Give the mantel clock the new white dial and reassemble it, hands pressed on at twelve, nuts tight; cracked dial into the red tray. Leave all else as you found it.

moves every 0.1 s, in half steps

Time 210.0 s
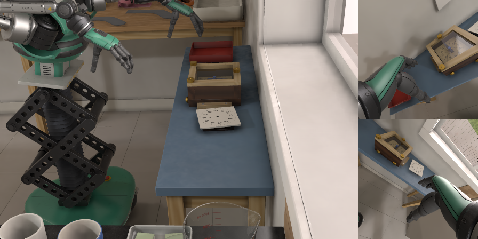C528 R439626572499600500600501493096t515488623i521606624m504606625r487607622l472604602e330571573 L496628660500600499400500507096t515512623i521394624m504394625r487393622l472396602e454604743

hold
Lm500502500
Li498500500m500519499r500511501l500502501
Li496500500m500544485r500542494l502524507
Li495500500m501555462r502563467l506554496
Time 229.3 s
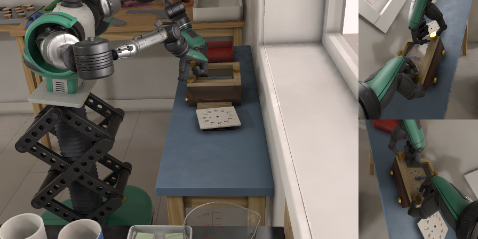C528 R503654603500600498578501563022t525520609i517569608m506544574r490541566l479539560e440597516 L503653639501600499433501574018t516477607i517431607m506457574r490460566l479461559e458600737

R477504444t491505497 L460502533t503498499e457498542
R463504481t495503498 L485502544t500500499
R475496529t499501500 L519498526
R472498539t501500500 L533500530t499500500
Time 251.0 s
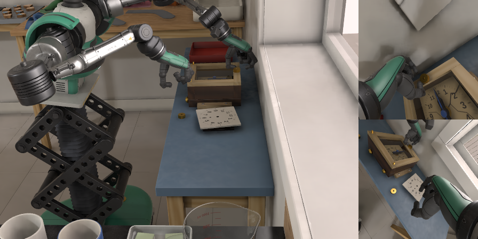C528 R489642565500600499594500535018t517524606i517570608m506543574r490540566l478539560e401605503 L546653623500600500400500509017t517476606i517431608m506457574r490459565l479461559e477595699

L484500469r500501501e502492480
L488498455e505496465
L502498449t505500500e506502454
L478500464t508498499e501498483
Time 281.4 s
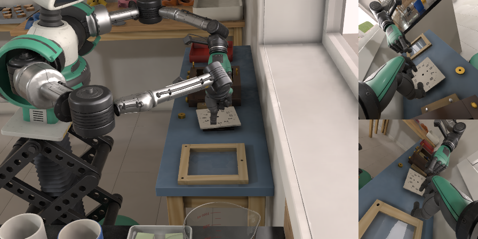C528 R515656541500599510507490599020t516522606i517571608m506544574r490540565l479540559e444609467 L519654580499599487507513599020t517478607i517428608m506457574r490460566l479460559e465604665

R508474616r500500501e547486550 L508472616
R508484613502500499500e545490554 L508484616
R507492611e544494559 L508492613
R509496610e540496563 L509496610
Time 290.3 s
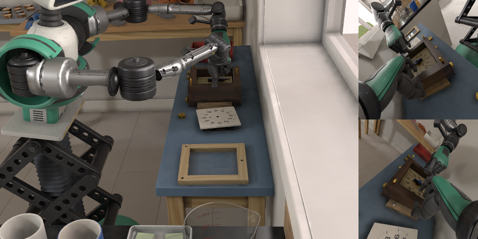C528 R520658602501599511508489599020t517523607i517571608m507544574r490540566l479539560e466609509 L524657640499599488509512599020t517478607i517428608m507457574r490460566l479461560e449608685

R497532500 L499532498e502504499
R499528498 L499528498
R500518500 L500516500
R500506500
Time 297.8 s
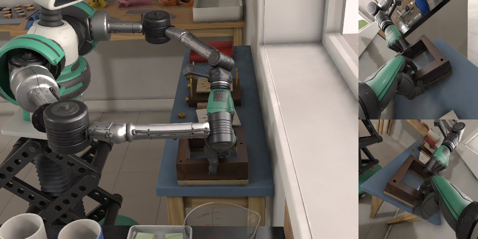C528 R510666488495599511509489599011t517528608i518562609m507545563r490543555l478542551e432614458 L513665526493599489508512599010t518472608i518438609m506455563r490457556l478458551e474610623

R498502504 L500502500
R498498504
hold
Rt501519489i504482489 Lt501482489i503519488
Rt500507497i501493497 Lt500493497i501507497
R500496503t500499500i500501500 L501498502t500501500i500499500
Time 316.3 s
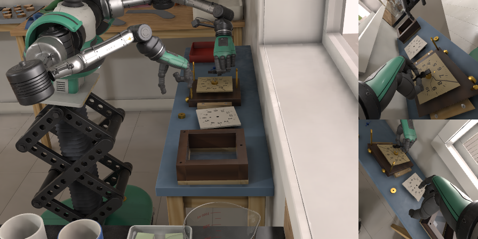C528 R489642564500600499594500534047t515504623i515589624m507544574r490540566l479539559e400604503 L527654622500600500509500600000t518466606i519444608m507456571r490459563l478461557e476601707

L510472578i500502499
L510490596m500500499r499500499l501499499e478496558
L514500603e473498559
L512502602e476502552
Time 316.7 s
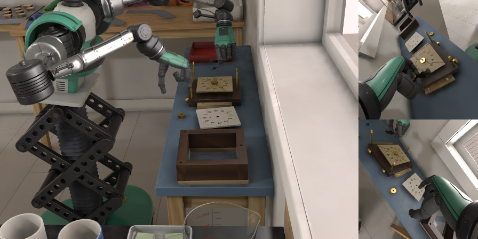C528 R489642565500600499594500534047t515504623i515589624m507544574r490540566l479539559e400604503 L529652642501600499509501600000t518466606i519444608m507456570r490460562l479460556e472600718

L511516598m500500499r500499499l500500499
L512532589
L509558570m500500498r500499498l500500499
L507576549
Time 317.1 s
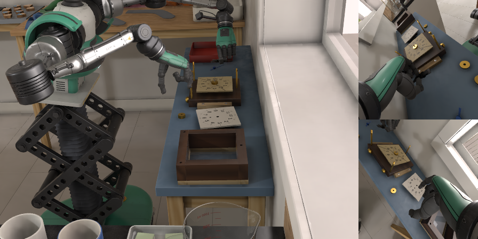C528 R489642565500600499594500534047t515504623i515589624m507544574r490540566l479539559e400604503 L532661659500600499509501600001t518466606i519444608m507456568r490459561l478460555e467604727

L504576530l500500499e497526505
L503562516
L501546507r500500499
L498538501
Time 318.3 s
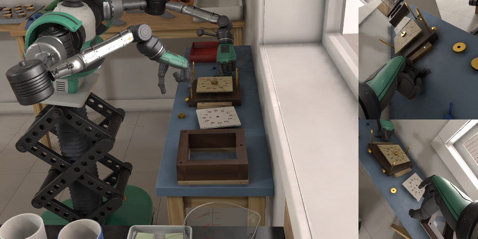C528 R489642565500600499594500534047t515504623i515589624m507544574r490540566l479539559e400605503 L532677662502600499509501600001t518466606i519443607m507456567r490458559l479459554e467612727

L498504501500500487500t500501500i500499500
L498504501499500483500t500502500i500498500
L498502501497500481500t500503500i500497500
L497502500497500481500t500503500i499496501
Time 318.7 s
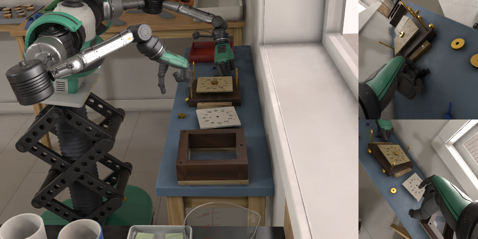C528 R489642565500600499594500534047t515504623i515589624m507544574r490540566l479539559e400605503 L533677662514599498509501600004t518469606i519442606m507456567r490458559l479459554e464611731

L497502500500500484500t500505500i499492501m500500503r500500502l500500502e487492519
L497500500499500490500t500503500i499491501m500500505r500500503l500501504
L500500500500500503500i499492502m500500506r500499503
L503500500501500517500t500499501i499494502r500500502l501502503
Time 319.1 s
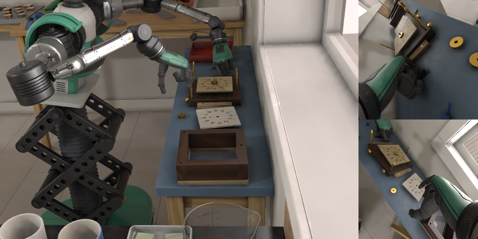C528 R489642565500600499594500534047t515504623i515589624m507544574r490540566l479539559e400605503 L532677662517599498509501600011t518472606i518434607m507456572r490458563l478460557e462611734

L502498499502500527500r500500502l501501502
L503498497503500529500t500499500m499500501
L503498497503500519500i499499501r500500502l500500501
Li500501501r500501501
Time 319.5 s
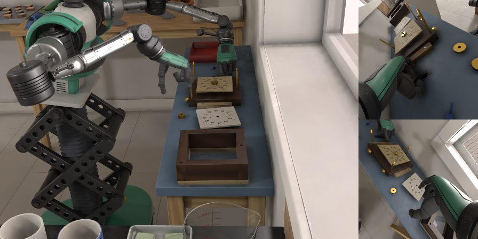C528 R489642565500600499594500534047t515504623i515589624m507544574r490540566l479539559e400605503 L532677662501600499509501600012t518471606i517432608m506456574r490459565l479461559e467612727

Lm500500501r500501501
L498498501500500500500i500502500r500501501
Li500503499
Lt500499500i501504499
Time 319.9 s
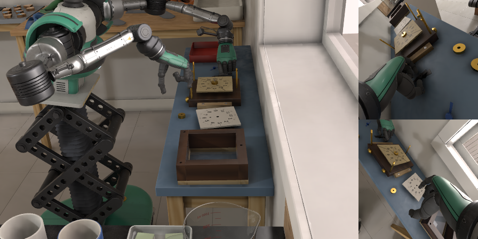C528 R489642565500600499594500534047t515504623i515589624m507544574r490540566l479539559e400605503 L532677662500600499509501600010t518471606i517434608m506457574r490460566l479461559e467611727

Lt500496500i501506499
Li501505500
Li501505500
Li501505500
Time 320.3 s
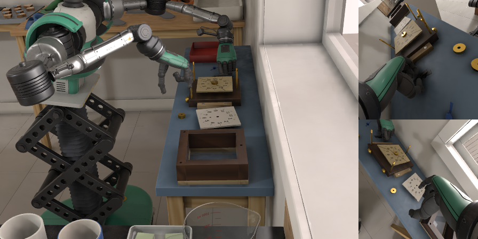C528 R489642565500600499594500534047t515504623i515589624m507544574r490540566l479539559e400605503 L532677662501600499509501600003t518467606i519440608m506457574r490460566l479461559e467611727

Lt500498500i500505500
Lt500498500i500505500
Lt500497500i500505500
Lt500501500i500501499
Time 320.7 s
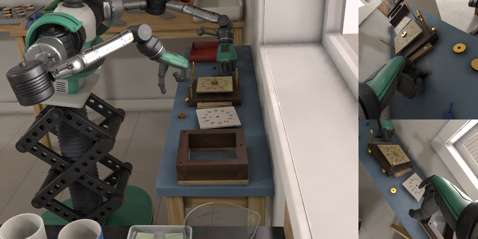C528 R489642565500600499594500534047t515504623i515589624m507544574r490540566l479539559e400605503 L532676662501600499509501600000t518465607i519445609m506457574r490460566l479461559e467611727

Lt500499499i500502498m500500498r500500499l500500499
Lm500500497r500500497l500499498
Lt500498499i500502499m500500497l501500497
Lm500500497r500500497l501500497
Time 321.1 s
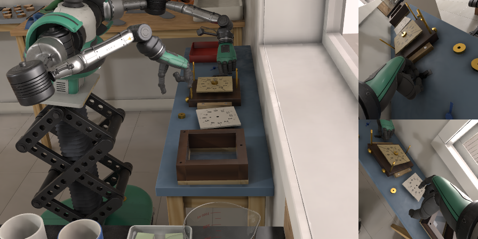C528 R489642565500600499594500534047t515504623i515589624m507544574r490540566l479539559e400605503 L532677662501600499509501600000t518465606i519446607m506456571r490460563l479461557e467611727

Li500502500m500500497r500499498l500499498
Lr500499498
hold
L500496500t500498499i500502499m500500499
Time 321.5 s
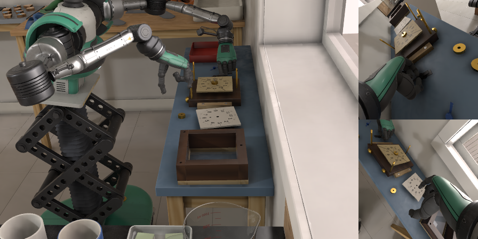C528 R489642565500600499594500534047t515504623i515589624m507544574r490540566l479539559e400605503 L532677662501600499509501600000t518465606i519446608m506456569r490459561l478460555e467611727

L500484500
L500474506
L498476523
L496484542e485488520
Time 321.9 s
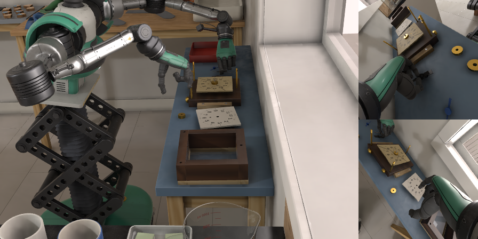C528 R489642565500600499594500534047t515504623i515589624m507544574r490540566l479539559e400605503 L532672665501600499509501600000t517465606i519447607m506456568r490459561l478460555e466610728

L497492555e481490524
L497500555
L497518539
L500524521
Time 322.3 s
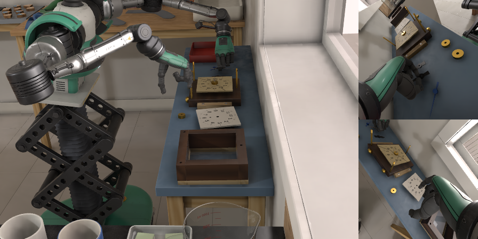C528 R489642565500600499594500534047t515504623i515589624m507544574r490540566l479539559e400604503 L531674675501600499509501600000t517465606i519447607m506456568r490459561l478460555e463610733

L499524508
L500520503
hold
hold
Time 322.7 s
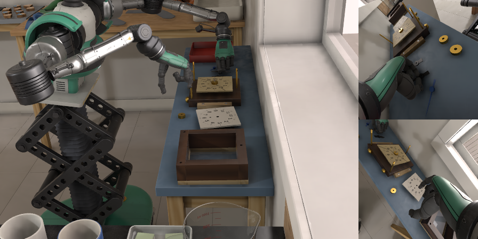C528 R489642565500600499594500534047t515504623i515589624m507544574r490540566l479539559e400604503 L531677675501600499509501600000t517465605i519447607m506456568r490459561l478460555e463611733

hold
hold
L499498498t500499500i500501500
Lt500501500i500499500
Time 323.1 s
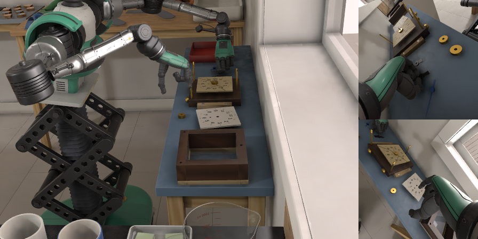C528 R489642565500600499594500534047t515504623i515589624m507544574r490540566l479539559e400604503 L531677675501600499509501600000t517465606i519447607m506456568r490459561l478460555e463611733

Lt500502500i500498500
Lt500503500i500497500
L500496500t500504500i499494500m500500501r500500501l500500501
L499482496t499509502i498488500m500500502r500500502l500500502
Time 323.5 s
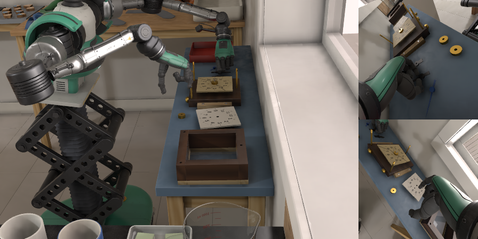C528 R489642565500600499594500534047t515504623i515589624m507544574r490540566l479539559e400604503 L531676675501600499509501600004t517469606i519442607m506456569r490459561l478460556e463611733

L498462486500502500500t499511501i498487500r500501503
L495442465500506500500t500506501m500500502r500501503l500500502
L491430442500510500500t500502499i499495500m500500504r500500502e513468484
L488424429500512500500r500500502e519464476
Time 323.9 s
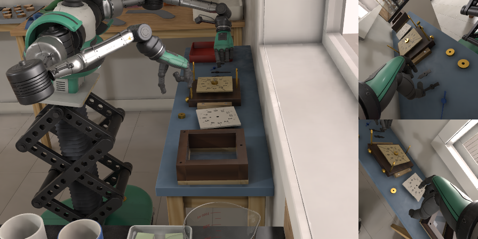C528 R489642565500600499594500534047t515504623i515589624m507544574r490540566l479539559e400604503 L530664666501600499514501599018t517477606i517430607m506457572r490460565l478460558e464607731

L487422422500512500500l501501502e521464469
L485438413500514500500m500500501
L484456403500516500500l501501501
L482482395501516502500
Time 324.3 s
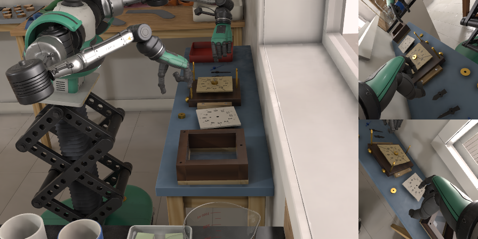C528 R489642565500600499594500534047t515504623i515589624m507544574r490540566l479539559e400604503 L527652648501600500525500597018t517476606i517430607m506457574r490460566l479461560e469602723

L481492390500518500500e533496433
L481500390500518500500e531498427
L482502395500518500500e527500423
L488512417499514498500e520504434
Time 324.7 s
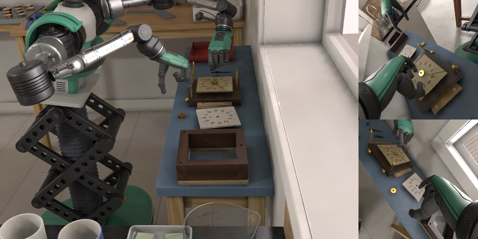C528 R489642565500600499594500534047t515504623i515589624m507544574r490540566l479539559e400605503 L523653625500600500537500593018t517476606i517430607m506457574r490460566l479461560e476601707

L491524445499508498500
L494520474
hold
hold
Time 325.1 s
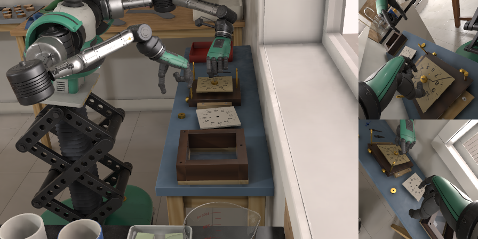C528 R489642565500600499594500534047t515504623i515589624m507544574r490540566l479539559e400605503 L522656620500600500539500592018t517476606i517430607m506457574r490460566l479461560e478603701

hold
hold
hold
L500520500
L500540500
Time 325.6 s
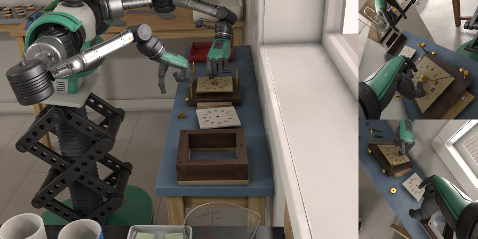C528 R489642565500600499594500534047t515504623i515589624m507544574r490540566l479539559e400604503 L522659620501600500539500592018t517476606i517430607m506457574r490460566l479461560e478603702

L500544500
L500532500
L500516500
hold
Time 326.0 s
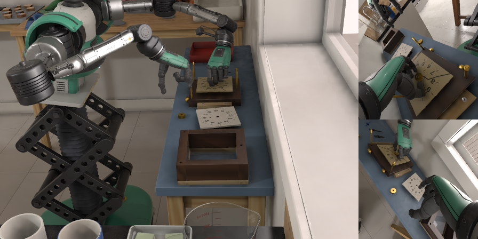C528 R489642565500600499594500534047t515504623i515589624m507544574r490540566l479539559e400605503 L522665620501600500539500592018t517476606i517430607m506457574r490460566l479461560e478607701

hold
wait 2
L500502500t501496500i501505500
hold
L500502500t501496500
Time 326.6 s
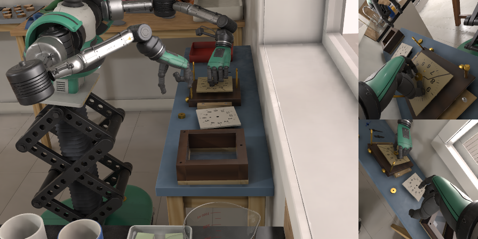C528 R489642565500600499594500534047t515504623i515589624m507544574r490540566l479539559e400605503 L522665620501600500539500592013t517473606i518434607m506457574r490460566l479461560e478607701

Li500505500
Lt500498500
Lt500498500i500504500
L498500501500498500500t500499499
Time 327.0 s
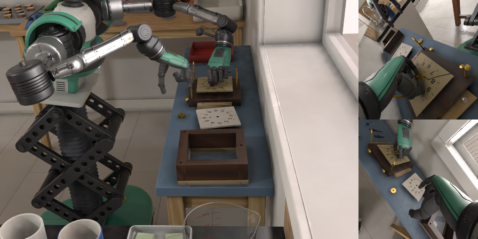C528 R489642565500600499594500534047t515504623i515589624m507544574r490540566l479539559e400605503 L522665620501600500539500592009t518472606i518437608m506457574r490460566l479461560e478607701

L500500503500490500500t501492497i502508496m500500498r500500498l500500498
L501500504500452500500t501485493i503514492m500500497r500500497e491478542
L501500504500414500500t501483492i503516490m500500497l501500497
L500500506498406501500t502482492i503518490m500500497r500500497e479444559
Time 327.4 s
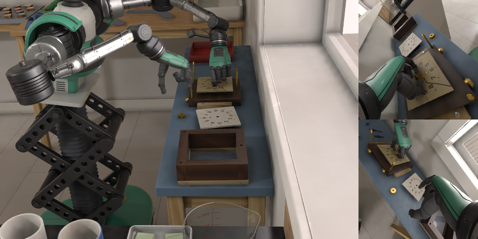C528 R489642564500600499594500534047t515504623i515589624m507544574r490540566l479539559e400604503 L523665620501600500499500600008t517470606i521437608m506457571r490460563l479461557e476603709

L497500503498416501500m500500497r500500497l501500497e482426531
L497500503500422500500m500500497
Re498500501 L498500501500428500500m500500497r500500497l500500498e485402479
L497502503500434500500m500500497l500500498e486414465
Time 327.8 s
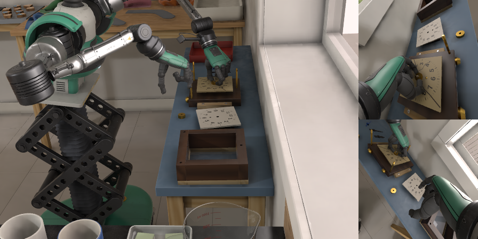C528 R489642565500600499594500534047t515504623i515589624m507544574r490540566l479539559e400605503 L522665620500600500447500585008t518470606i518437608m506456567r491460560l479461554e472586711

L497502503500438500500m500500497r500499497l500500498e489446475
L497504503501438502500e499490490
L496504501501426502500m500499498r499499498l500499499e512528498
L496504501500410500500e521544488
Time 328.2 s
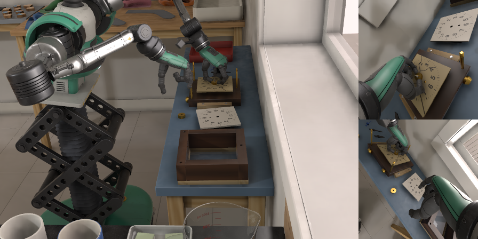C528 R489642565500600499594500534047t515504623i515589624m507544574r490540566l479539559e400605503 L522665621500600500413500549008t518470606i518437608m506456564r490459557l479460552e472582707

L496504501500398500500
L496504501500388500500m500499499r500499499l500499499
L496502498503382500500e517506402
L496502498503380500500
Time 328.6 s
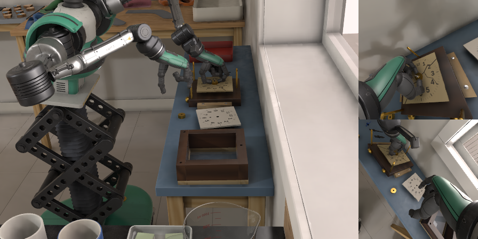C528 R489641565501600499594500534047t515504623i515589624m507544574r490540566l479539559e400605503 L521665621500600499404500471009t518470606i518437608m506455563r490458556l478459551e476586695

L496502498501402502500r500498499l500499499
L496502498501446502500
hold
hold
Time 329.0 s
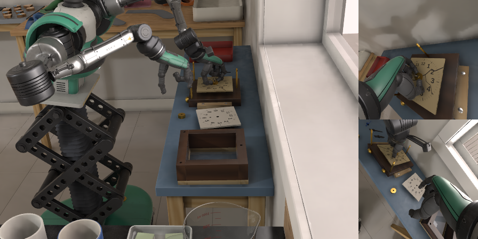C528 R489642565500600499594500534047t515504623i515589624m507544574r490540566l479539559e400605503 L521665621501600500420500440009t518470606i518437608m506455563r490457555l478458550e477589684

hold
L499502498t501490496i502511495
L499500498t500499500i500501500
Lt500501500i500499500
L500500500500506500500t500502500i500498500
L501500502500540500500t500503500i500498500e496482532
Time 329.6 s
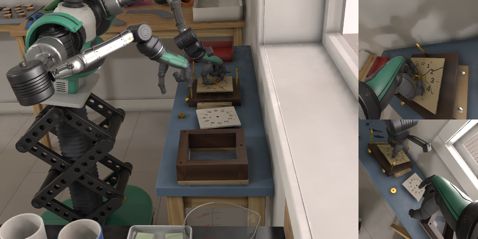C528 R489642565500600499594500534047t515504623i515589624m507544574r490540566l479539559e400605503 L521665621500600500419500442010t517471607i518436608m506455563r490457555l478458550e477589684

L503498500498578501500t500503500i500498500
L501498502498598501500t499505500i499495500m500501504r500501502l500501501
L501498502500602500500t499502500m500500506r500502506l501502505e488496588
L503498500500604500500t500501500i500498499m500500506r500502504l500502504e484498581
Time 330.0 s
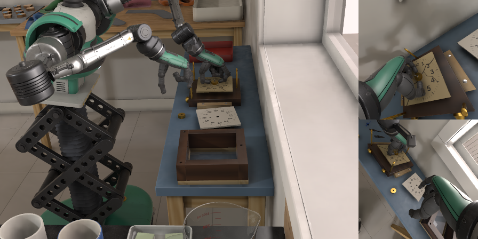C528 R489642565500600499594500534047t515504623i515589624m507544574r490540566l479539559e400605503 L521665621500600500400500501017t517476607i517431608m506455566r490458558l478459552e475586699

L503500500498602501500m500500506r500503504l501501506
L503500500497594500500m500501505r500502504e485506560
L503500500497584500500m500501504l501501504e488498536
L503498500497578500500l500500502
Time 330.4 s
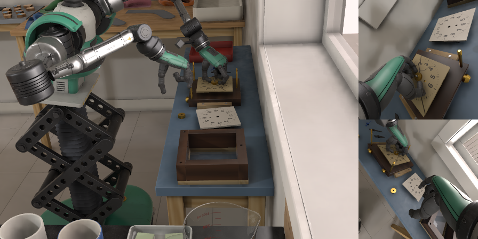C528 R489642565500600499594500534047t515504623i515589624m507544574r490540566l479539559e400605503 L521665621500600500424500564016t517475607i517431607m506456573r490461563l479461558e472586710

L503496497497574500500r500500502
L503498497500570500500l500500501e506572523
L502500499500556500500r500499501
L498502501498530501500r500499501e504546507
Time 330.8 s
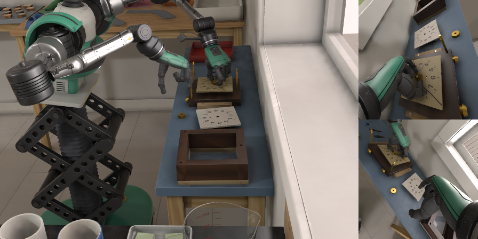C528 R489642565500600499594500534047t515504623i515589624m507544574r490540566l479539559e400605503 L522665620500600500462500593016t517475607i517431607m506456574r490461565l479461560e473597714

hold
hold
L500500500
L505500503
